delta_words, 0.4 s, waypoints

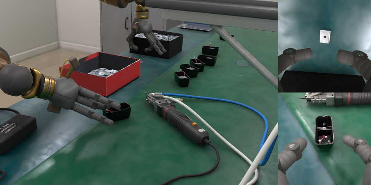R -102 376 814, 75 44 49, 55 0 -84, 56, tips 0 -38 145, 23 101 131, 0 36 147, -23 101 131. L 20 396 1407, 0 100 0, -90 0 43, 34, tips 0 27 129, 23 -103 129, 0 -25 131, -23 -101 130. Camera 447, 1 39 92, 100 -3 0

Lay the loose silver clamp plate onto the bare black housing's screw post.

R right 12 down 29 away 10 tipaway 0 open 1t500500500i500503497m500501499r500503497 L down 38 tipaway 0 close 1t500500500i500501500m500500500r500499499
